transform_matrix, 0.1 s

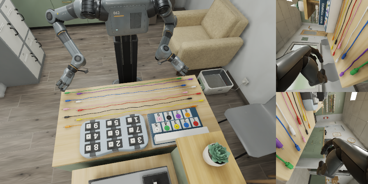R 363 -494 116, 7 -77 -63, 97 -10 23, 11, tips 17 26 108, 26 65 109, 6 44 75, -13 40 67. L 359 380 113, 5 76 -65, -97 -13 -22, 11, tips 17 -27 108, 26 -65 109, 6 -44 75, -13 -40 67. Base. Camera 1006 -110 945, -53 12 -84, 18 98 3
right matrix: 0.235 0.969 0.071 0.363 0.632 -0.096 -0.769 -0.494 -0.739 0.226 -0.635 0.116; gripper: 0.011; thumb: 0.017 0.026 0.108; index: 0.026 0.065 0.109; middle: 0.006 0.044 0.075; ring: -0.013 0.040 0.067
left matrix: 0.251 -0.967 0.050 0.359 -0.636 -0.125 0.762 0.380 -0.730 -0.223 -0.646 0.113; gripper: 0.011; thumb: 0.017 -0.027 0.108; index: 0.026 -0.065 0.109; middle: 0.006 -0.044 0.075; ring: -0.013 -0.040 0.067
base: 0.000 0.000 0.000

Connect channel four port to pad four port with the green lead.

right matrix: 0.231 0.970 0.076 0.356 0.633 -0.090 -0.769 -0.495 -0.739 0.226 -0.635 0.108; gripper: 0.004; thumb: 0.018 0.029 0.107; index: 0.026 0.061 0.107; middle: 0.006 0.044 0.074; ring: -0.013 0.040 0.066
left matrix: 0.251 -0.967 0.049 0.352 -0.636 -0.126 0.761 0.377 -0.730 -0.222 -0.646 0.105; gripper: 0.004; thumb: 0.018 -0.029 0.107; index: 0.026 -0.061 0.107; middle: 0.006 -0.044 0.074; ring: -0.013 -0.041 0.066
